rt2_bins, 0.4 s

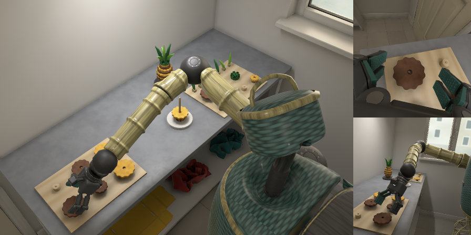R 606 376 871, 27 59 -76, 91 -43 -1, 108. Base. Camera -132 499 1997, 51 -45 -73, -66 -75 -1

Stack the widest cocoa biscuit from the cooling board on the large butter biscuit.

0 133 138 110 128 128 130 8 128 128 128
